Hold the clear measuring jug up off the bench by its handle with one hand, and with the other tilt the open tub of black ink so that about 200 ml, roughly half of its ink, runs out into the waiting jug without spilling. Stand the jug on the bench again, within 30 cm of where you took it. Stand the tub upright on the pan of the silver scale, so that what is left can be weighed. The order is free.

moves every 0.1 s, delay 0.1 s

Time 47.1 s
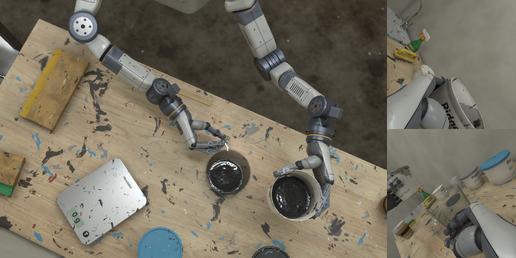C577 R515795310596524486486499401003t512535624i521552626m505554626r486550623l473549609e422766379 L557750269425498434434497575096t511515621i522394624m503396625r487395622l472395601e551794366

hold
hold
Rt501540478i496472484r503489494
hold
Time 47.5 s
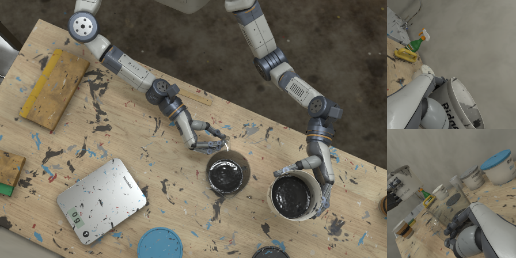C577 R515795310596524487487499401003t512535624i521552626m505554626r486550623l473549609e422766379 L557750269425498434434497575096t511515621i522394624m503396625r487395622l472395601e551794366

hold
Rt502540478r504488493
R500500500501500500500
Rr504487492
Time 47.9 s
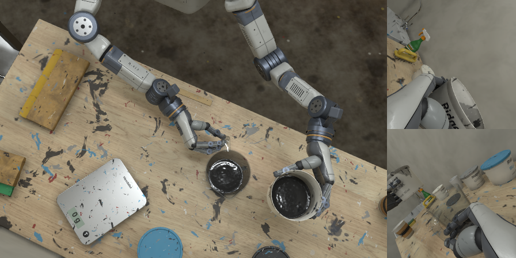C577 R515795310596524487487499401003t512535624i522552626m505554626r487550622l473549609e422766379 L557750269425498434434497575096t511515621i522394624m503396625r487395622l472395601e551794366

Rt500530487i497480490m500496498r502491495
Rt499509498i499494498m500499500r499497499
Rt500499500i500502500m500502500r497502501l500501500
Rt500498499i500504500m500504500r499505501l500504500 Lt506444503i498532505r501506501
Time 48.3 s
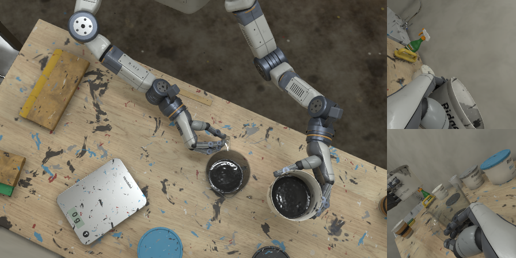C577 R515795309596525487487500401005t512533625i522552626m505554626r489548621l473549609e422766379 L557750269425498434434497575096t511515621i522394624m503396625r487395622l472395601e551794366

Rt501497499i500507500m500506500r499508501l500506500
Rt502488499i500519500m500515500r499521500l499518500
Rt503487500i500515500l500515500
Rt502495500i499508499r500511500
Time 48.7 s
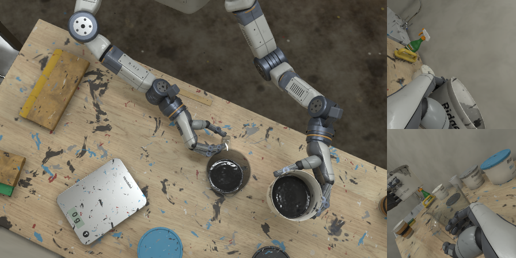C577 R515795309596524487487500401026t513525624i522566626m505565626r487564622l472562610e422766379 L557750269425498434434497575096t513516622i522394624m503396625r487396622l472395601e551794366

Rt501501500m499503500r500503500l500507500
Rt500503500m499502500l500505500
R499500500m499502500 Lt503444503r501506501
R497500501
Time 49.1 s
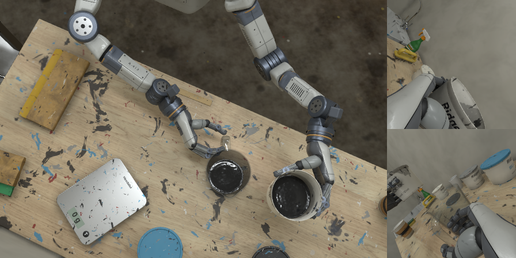C577 R515795310596524487487500401031t515523624i521570625m504569625r487571622l472572609e422766379 L557750269425498434434497575096t513516622i522394624m503396625r487396622l472395601e551794366

R494499501
R489498502
R483498502
R478498503m500499500 L498500500
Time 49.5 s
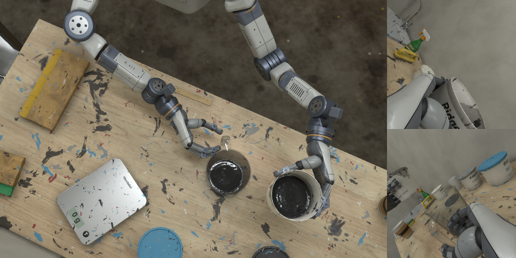C577 R512795310596524487487500401032t515523624i521570625m504571625r487571622l472572609e419765379 L557750269425498434434497575096t513516622i522394624m503396625r487396622l472395601e551794366

R474497504e478493506 L494501500
R470494504 L485502499499502500500
R467491504501500500500 L476503499499503500500
R462489504 L465506499500504500500
